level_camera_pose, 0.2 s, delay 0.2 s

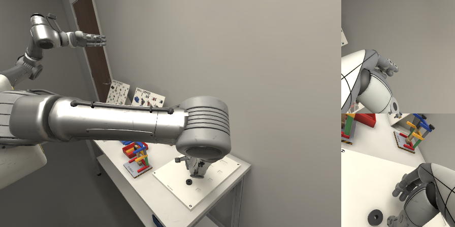R 43 612 649, 0 100 0, -11 0 99, 38, tips 14 24 134, 26 78 136, 7 78 135, -11 43 71. L -353 -10 951, 99 11 11, 12 -12 -99, 104, tips 9 10 133, 25 -112 135, 7 -113 135, -11 -113 131. Base. Camera 684, -4 42 91, 100 9 0
R511653412500600500489500599038t500500500i500500500m500500500r500500500 L412498488599511511512488401104t500500500i500500500m500500500r500500500 B500500500

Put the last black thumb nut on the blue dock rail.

R508654409500600500517500599038
